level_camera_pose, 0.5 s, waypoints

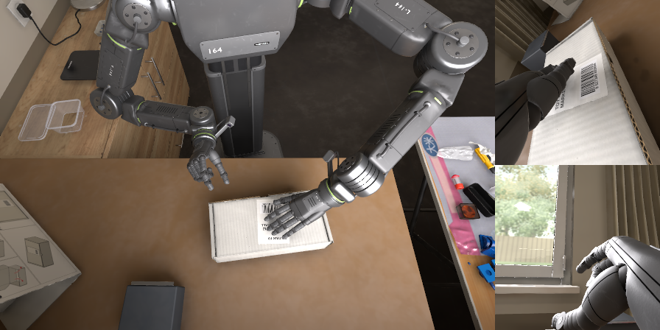R -87 557 240, 47 31 -82, -40 -75 -52, 38, tips 12 5 104, 12 74 105, 6 37 62, -8 34 55, -18 33 50. L 103 649 194, -7 100 0, 92 7 39, 22, tips 47 -87 62, 22 -121 81, 1 -123 92, -15 -118 86, -34 -103 72. Base. Camera 1560, -3 89 46, 100 3 0
R478639310547531418460425448038t500500500i500500500m500500500r500500500l500500500 L526662298493600500592507539022t500500500i500500500m500500500r500500500l500500500 B500500500

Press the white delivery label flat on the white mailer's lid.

R455631307547531417459424449055t500488500i500511500 L525669302494600498592507539024m502494493r500495494l500499500
